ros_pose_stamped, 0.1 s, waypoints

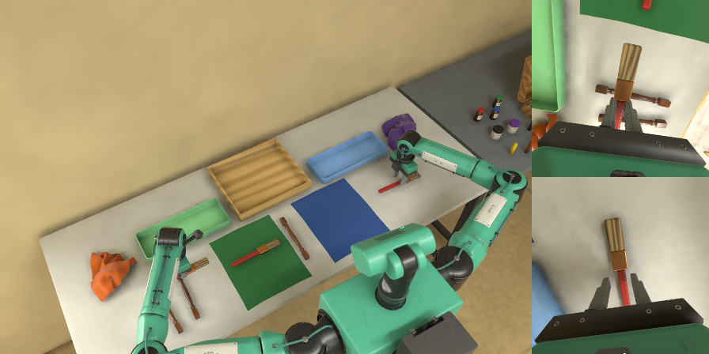R 563 -494 32, -1 0 -100, -100 0 1, 38. L 545 443 93, 1 0 -100, -100 -5 -1, 15. Base. Camera -326 536 1566, 58 -28 -77, -46 -89 -2
right_pose: {position: {x: 0.5627, y: -0.4937, z: 0.0324}, orientation: {x: 0.709, y: -0.706, z: -0.004, w: 0.004}}
right_gripper: {position: 0.0379}
left_pose: {position: {x: 0.5451, y: 0.4426, z: 0.0927}, orientation: {x: -0.725, y: 0.689, z: -0.003, w: 0.002}}
left_gripper: {position: 0.0149}
base: {forward: 0.0000, left: 0.0000, turn_left: 0.000}

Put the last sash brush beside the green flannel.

right_pose: {position: {x: 0.5618, y: -0.4954, z: 0.0264}, orientation: {x: 0.709, y: -0.706, z: -0.004, w: 0.003}}
left_pose: {position: {x: 0.5449, y: 0.4432, z: 0.0926}, orientation: {x: -0.726, y: 0.688, z: 0.001, w: 0.003}}
left_gripper: {position: 0.0001}
base: {forward: -0.0002, left: 0.0004, turn_left: 0.000}
